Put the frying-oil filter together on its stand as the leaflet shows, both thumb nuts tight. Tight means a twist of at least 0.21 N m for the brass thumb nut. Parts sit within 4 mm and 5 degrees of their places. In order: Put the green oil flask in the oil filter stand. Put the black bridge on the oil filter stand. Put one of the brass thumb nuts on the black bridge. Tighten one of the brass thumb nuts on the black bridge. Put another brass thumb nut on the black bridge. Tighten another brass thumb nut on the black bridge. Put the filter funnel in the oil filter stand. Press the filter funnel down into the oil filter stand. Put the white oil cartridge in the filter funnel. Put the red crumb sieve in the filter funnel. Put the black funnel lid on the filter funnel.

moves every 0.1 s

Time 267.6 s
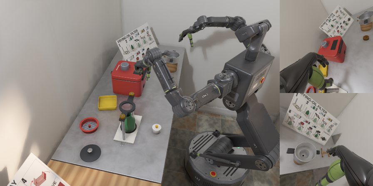C540 R583705642500600500430500572096t515488623i521606624m504606625r487607622l472604602e673669647 L508692519500600500555500417044t515483624i523423625m506424625r490460566l478460559e554688449

R458518492500497501500 L534480532500490500500
R463515494501497501500 L534481533500490499500
R472511495 L533481533500491499500
R481508497500499501500 L534480533500491500500e482489536
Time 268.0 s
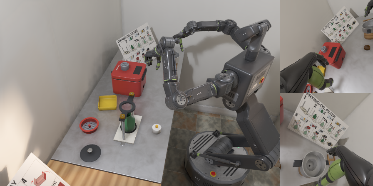C540 R566713638500600500427500569096t515488623i521606624m504606625r487607622l472604602e659673642 L522684534500600500567500426044t515483624i523423625m506424625r490459566l478460559e546687462

R491504498 L533481531500490500500
L531482529500491500500e488483535
R501498500 L526485525500493499500e493481528
L520488518500494500500e497482520
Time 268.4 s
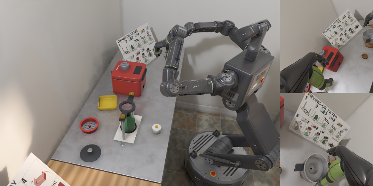C540 R563714638500600500427500568096t515488623i521606624m504606625r487607622l472604602e656674641 L534677547500600500576500435044t515483624i523423625m506424625r490459566l478460559e541680476

L512493511500496500500e499488510
L505497504
hold
L502499500
